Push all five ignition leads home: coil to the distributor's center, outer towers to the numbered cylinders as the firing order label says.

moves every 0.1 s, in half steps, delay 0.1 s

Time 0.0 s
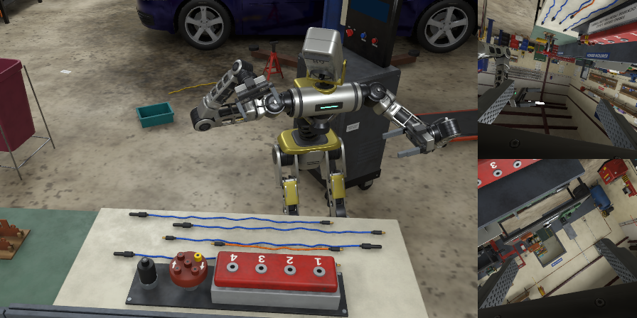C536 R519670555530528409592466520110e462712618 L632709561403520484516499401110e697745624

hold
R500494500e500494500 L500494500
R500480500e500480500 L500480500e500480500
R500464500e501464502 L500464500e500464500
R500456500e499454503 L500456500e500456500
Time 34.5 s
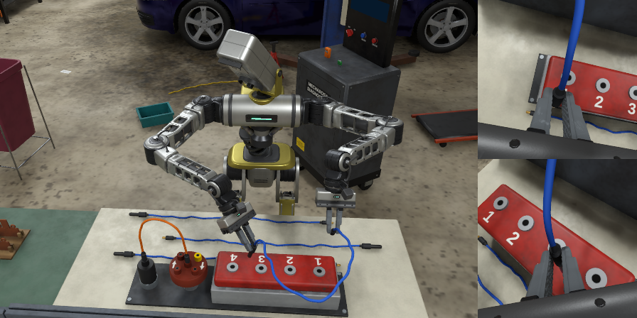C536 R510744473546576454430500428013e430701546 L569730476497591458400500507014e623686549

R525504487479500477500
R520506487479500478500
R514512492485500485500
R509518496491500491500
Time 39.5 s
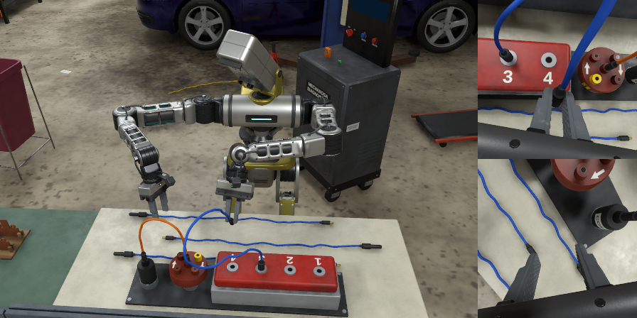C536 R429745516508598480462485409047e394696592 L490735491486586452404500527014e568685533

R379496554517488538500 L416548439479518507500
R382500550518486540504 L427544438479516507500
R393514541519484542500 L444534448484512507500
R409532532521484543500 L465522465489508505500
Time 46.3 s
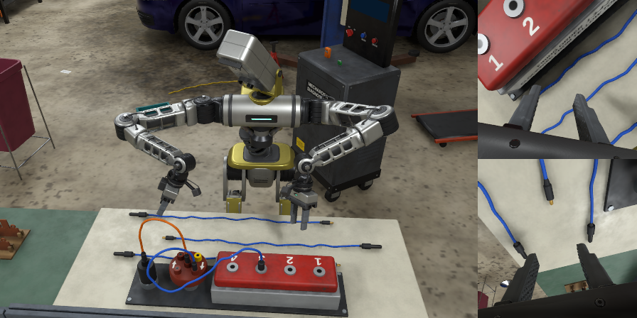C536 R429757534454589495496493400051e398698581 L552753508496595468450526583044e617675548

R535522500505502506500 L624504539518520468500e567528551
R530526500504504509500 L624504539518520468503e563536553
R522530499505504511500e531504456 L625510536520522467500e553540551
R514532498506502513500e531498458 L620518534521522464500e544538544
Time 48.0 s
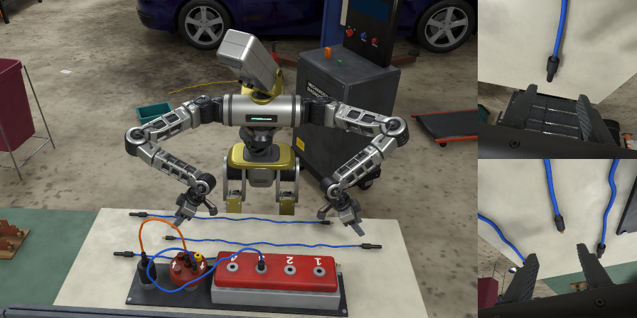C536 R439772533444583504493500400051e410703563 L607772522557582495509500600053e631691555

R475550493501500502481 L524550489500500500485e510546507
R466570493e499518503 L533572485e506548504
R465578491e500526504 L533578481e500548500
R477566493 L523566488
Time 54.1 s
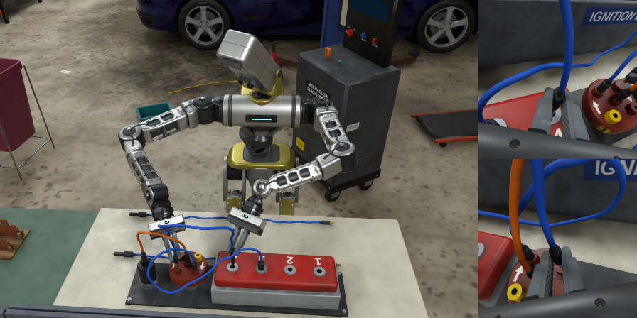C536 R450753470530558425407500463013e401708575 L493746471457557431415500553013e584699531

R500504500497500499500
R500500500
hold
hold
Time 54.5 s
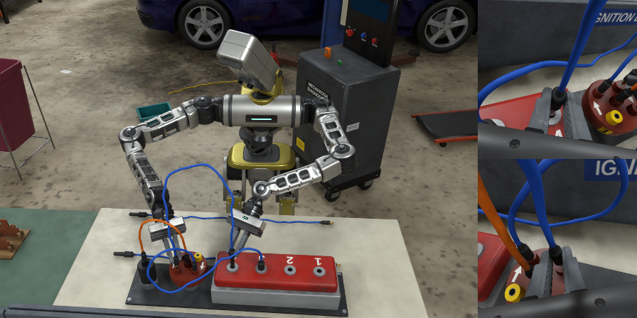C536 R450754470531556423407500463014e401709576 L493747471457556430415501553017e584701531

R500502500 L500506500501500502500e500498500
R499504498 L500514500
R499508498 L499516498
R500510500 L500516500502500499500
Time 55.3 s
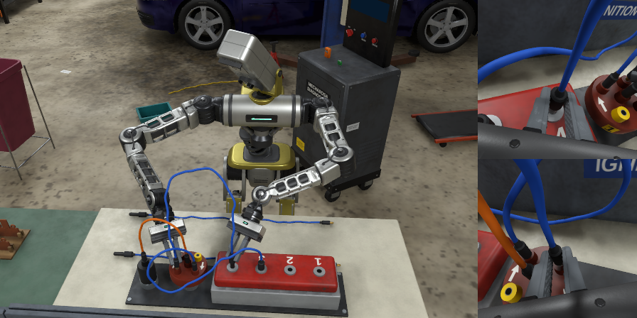C536 R450757470531556423407499463015e401711575 L493753471456556430415500553019e583704531

R500528500 L499544498
R502532499504500500500 L499548498504500498500
R502538499507500501500 L499556498e487522501
R502544499 L499550498e489512500
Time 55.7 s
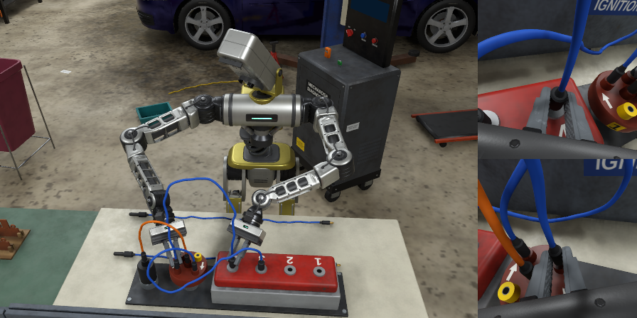C536 R450758470531555422407499463015e402712575 L493757471456556429415500553019e583708532

R500544500 L499538498505500498500e491510500
hold
hold
hold
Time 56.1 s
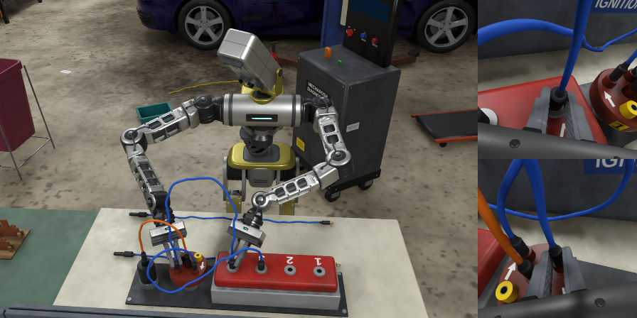C536 R450759470531555422407499463015e402712575 L493758471456555429415500553019e582708532

R500524500507500501500 L499524498504500498500
R500512500504500500500 L500512500
R500504500 L500504500502500499500
R500498500503500501500e499488498 L500498500
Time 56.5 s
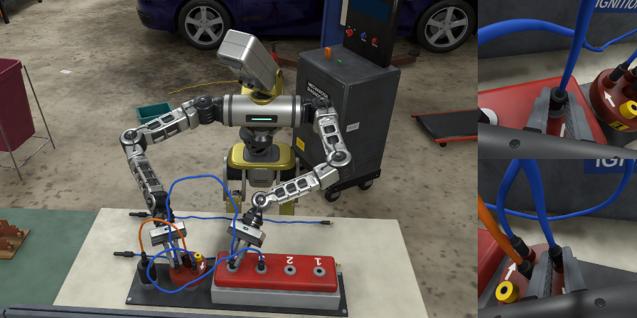C536 R450759470531555422407500463015e402712575 L493758471456556429415500553019e582708532

R500496500 L500496500
hold
hold
hold
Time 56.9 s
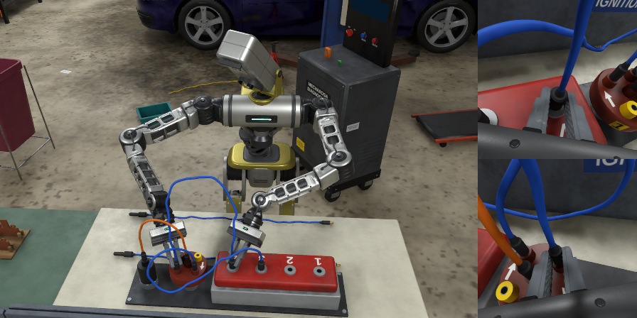C536 R450759470531556423407500463015e402711575 L493758471456556430415500553019e583708532

hold
R500496500500500500510 L500496500500500500513
R500498500 L500498500
R500500500
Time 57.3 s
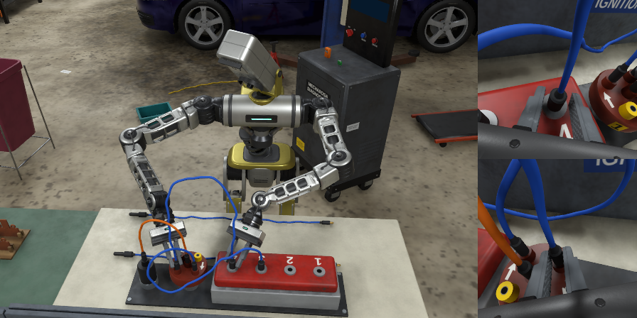C536 R450758470531556423407500463025e402711575 L493758470456556430415500553032e582708531

R498504505 L503504503
R491488524 L514488522
R481472550501498502500 L528470544
R468462580506494508500 L549460570504504494500e565460508
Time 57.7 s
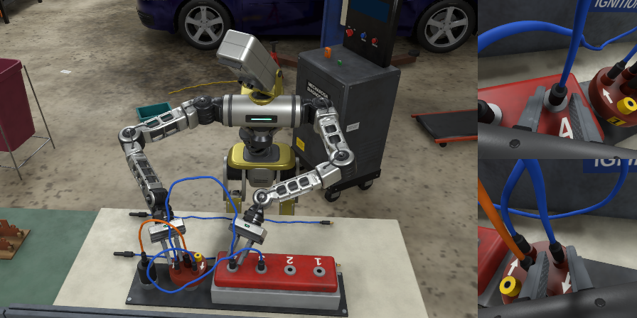C536 R448757473531556423407500463025e400710577 L495756474456556430415500553032e585707532

R460464601512490517505 L566466589509510485503e574444513
R456482612518484527500 L580482596514516472500
R456500614526478534505 L590500598519522463503
R457510611530474537500 L593512596523526457500
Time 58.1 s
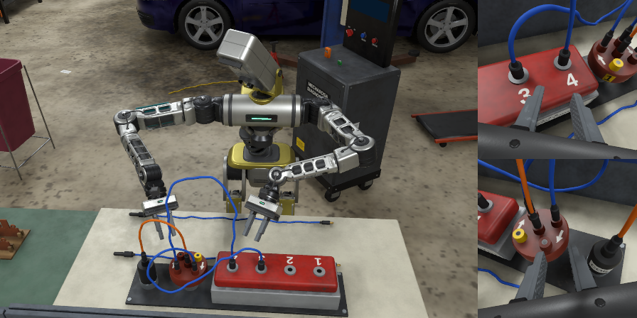C536 R440751496527568432412490454034e393703595 L510750493459567438421508561038e600696535

R458510606530472539504 L593514596524526455503e547438532
R455512605531472541500 L593514596524526455500e543442533
R454510604531474541504 L592514595524526455503e541454532
R456510603530474539500 L594512594524526455500e533462531
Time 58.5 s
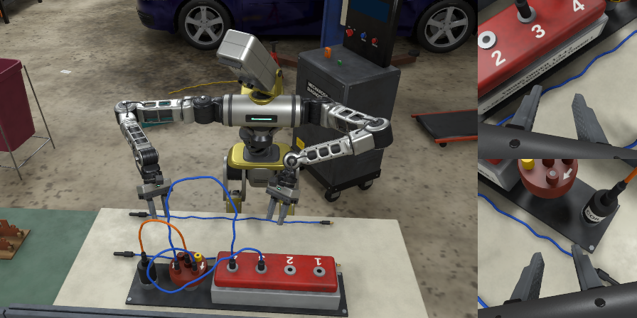C536 R430753519516588455428479434042e391700608 L531752513475587457439520577044e612684542

R454508604529474540504 L594510594525526454503e528468529
R452508604529474542500 L595510591525526454500e525474526
R451508603531474541503 L594510589524526455500e519478522
R453512595531474541500 L589514577524526455500e508484512
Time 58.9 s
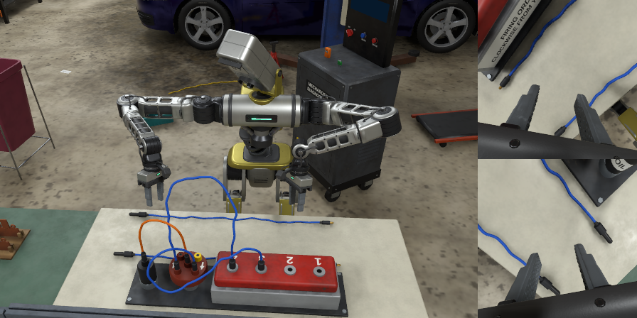C536 R421754542495597476449477417049e391698618 L551754533499597475463523590047e619677548

R456520588531476541500 L580520563525526454504e495488498
R460530572531476541500 L569532552525528454500
R465540555530474539503 L560544546524526455500
R473550538528474538500 L549552542523526457500
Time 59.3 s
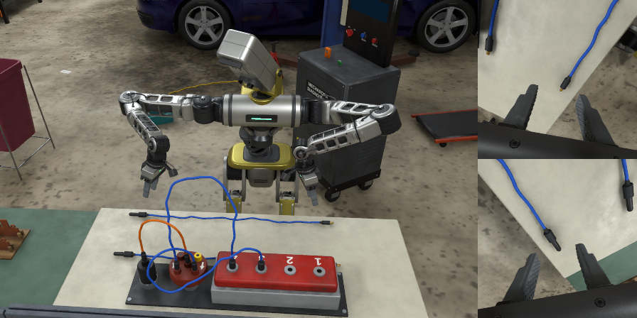C536 R412759560468595495472485405052e392698624 L568760546528595489490515598051e618675548

R480556524527476536500 L540554537520524461500e441544452
R488548512521484528500 L528546523515518469500e452558462
R495534502513490518500 L513536510510512478500e465546472
R498518501507494510500 L505520502506506489500
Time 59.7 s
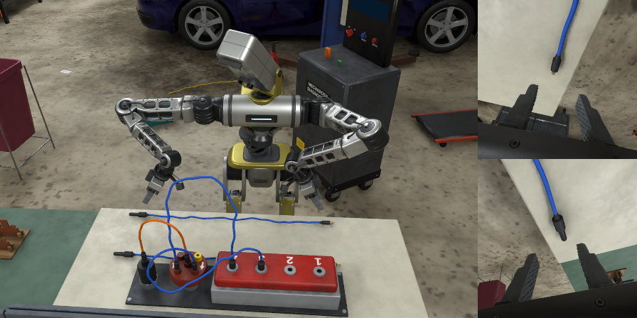C536 R408770564447585505489498401051e391700613 L576770553551586494508502600051e607684539

R500506500
hold
hold
R488524497500500500494 L509524496500498500492e513520501
R475552493500498500486 L522550490500498500481e531552506
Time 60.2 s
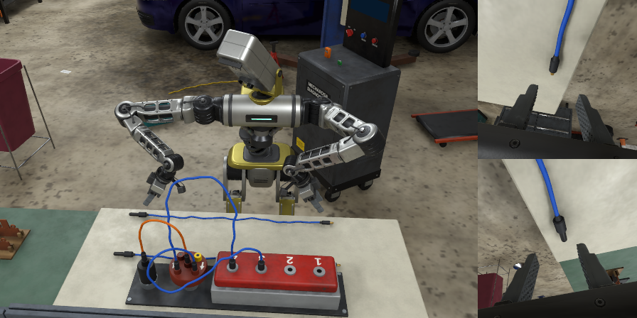C536 R408771564444583505491500400051e391702610 L576772553554584495509500600051e604687537

R468572492 L528570485e540572511
R466578493499498498500e501508493 L531576486500498500500e541576519
R476568495e502514484 L522566490e526562515
R490548498498498501500e503514481 L509546496e513544510
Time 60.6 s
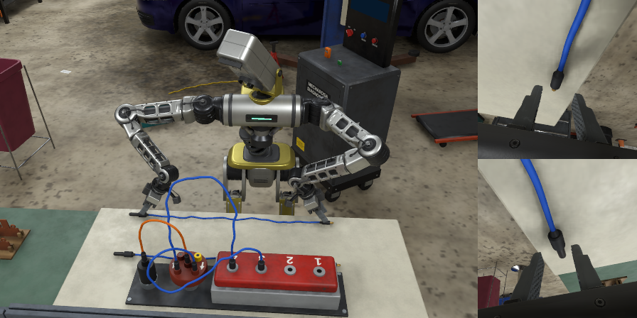C536 R401786563445583505492500400037e391704608 L582786550554584496508499600032e611701540

R497522497 L502524499
R500506500500500500500
hold
hold
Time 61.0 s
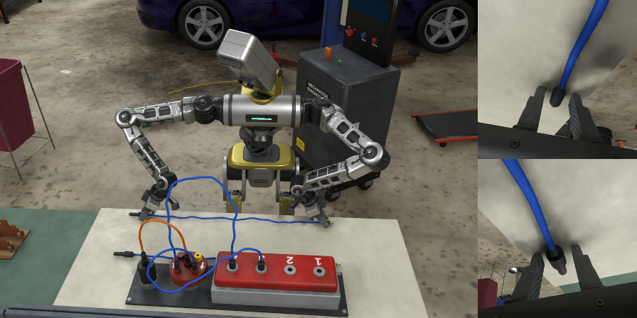C536 R400792563444583504493500400038e391706605 L583792550555584496507500600032e613707541

R501504502499500498462 L498504501501500502468
hold
hold
hold
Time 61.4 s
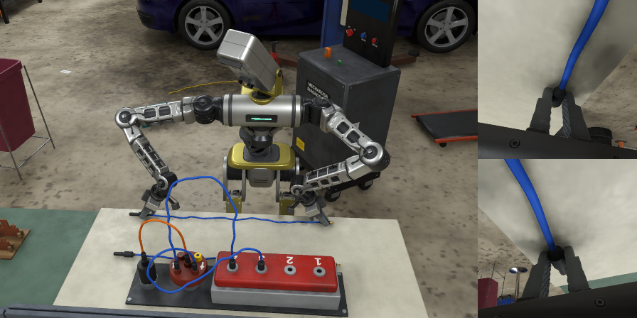C536 R400792563444583504493500400018e391706606 L583792550554584496508500600014e613707541

R498504496
hold
hold
R513480485495506494500 L500486491496492506500
R528452474492512486500 L501464482491486510500
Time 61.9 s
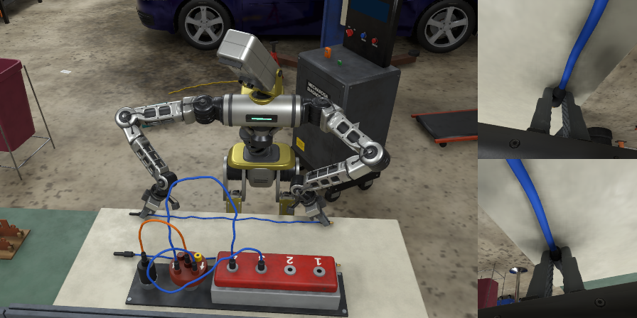C536 R400792563444583504493500400013e391706606 L583792550554584496508500600014e613707541

R544422467487518482500 L500440476487480515500
R556406460485522476500 L500424471484474518500
R568404457484522474500 L501418467483470521500
R577408457484522474500 L502418464483470521500
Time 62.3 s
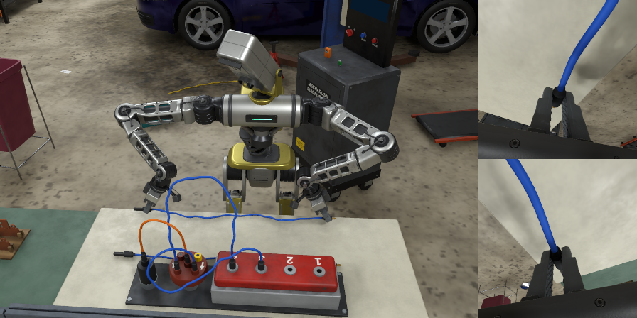C536 R409776556457590502479492402013e391703608 L583780545545589496492509599014e623698547

R586414457482524475500 L502422466482470519500
R593420459482524475500 L503426468480468520500
R601428462484522474500 L505430467481468522500e538474551
R607434466484520474500 L506432469481470522500e530478548
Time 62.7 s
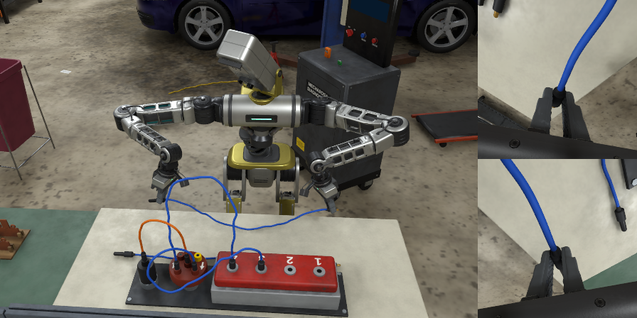C536 R428757546474597495460485409013e392701600 L583762537532594492467519592014e633691558

R612440466485520476500e521486423 L507434471481470522500
R614442467485520476500 L509438472481470522500
R614442467485520476500 L509442472483468521500
R614444467485520476500e543480420 L509444472483468521500
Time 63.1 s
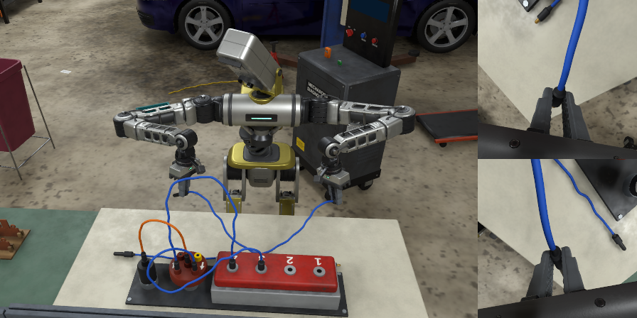C536 R452743538491599486444484419013e397699583 L585747530518597484443524579014e640687569

R612442466485520476500e547470424 L509442472481470522500
R613438468485520476500e554474425 L510440474480470520500
R613436468485520476500e562472429 L510438474480470520500
R611436468485520476500 L511438471481470522500
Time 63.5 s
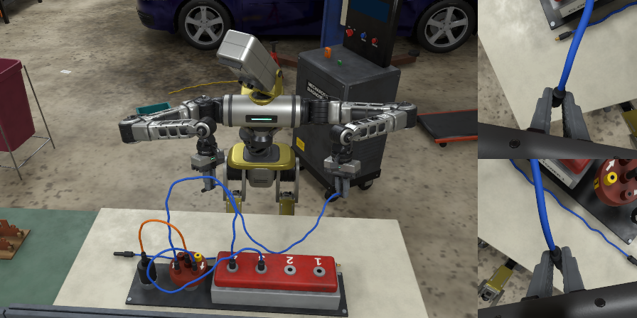C536 R477730531505597476430486430013e408693565 L587734524508596474422522559014e644687576

R608432467485520476500 L511436471481470522500
R606430468483520477500 L510432474481470522500
R606434464484518479500 L512430473481468522500
R605436456487516480500 L513430470481468522500
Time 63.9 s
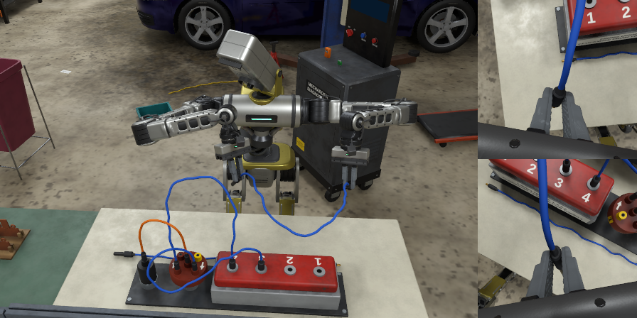C536 R501715523517591463418492443013e424686552 L589720518500592462408515536014e646687581

R600446440489514481500 L513430455480470520500
R591460424489512485500e579478476 L511436441482472519500e492478488
R573486404491508491500e570492480 L509462422489480514500e486476473
R555514392496504495500e562510481 L505492408494490507500e479480459
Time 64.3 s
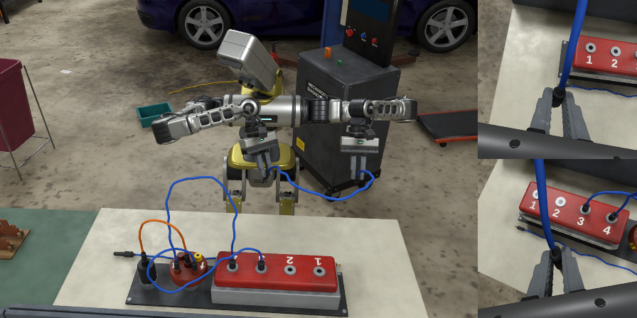C536 R524703510524585453412499453013e443679544 L592705509496586449401503512014e645684580

R538550393497502497500e547532482 L502526405499496503500
R523578404495500498500e532546484 L499550415504500500500
R512600423495498498500e514556487 L499568428508500499500
R503612437495498498500 L497578438510500498500
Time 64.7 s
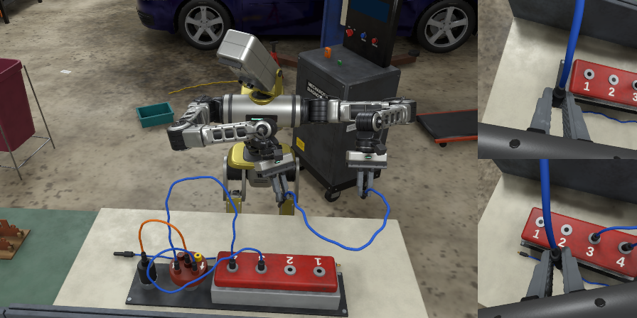C536 R533712488525583451410500455013e454684540 L592708489495586449400499507014e640681570

R497616449495500498500 L496578447510502498500
R495612459 L497574460510502498500
R496590471497500499500 L499556472508500499500
R496560482 L498538481504500500500
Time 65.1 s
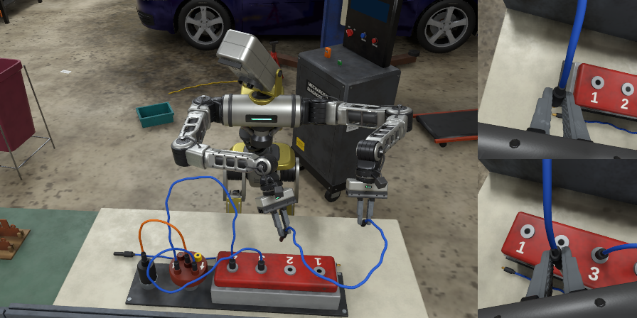C536 R534736477526582448410500455013e456698538 L592725477496590456400500507014e634684561

R496528491 L499518492
R497508497
hold
hold
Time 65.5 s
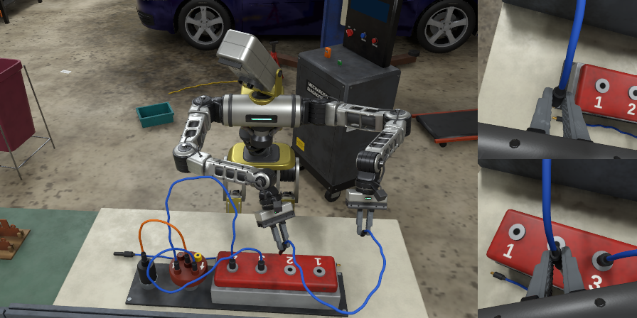C536 R533744474526581448411500455013e456703538 L592730475496590458400499507014e633685558

R500500500
R503500497495500498500
R508502492489500494500
R511504486481498491500e490510502
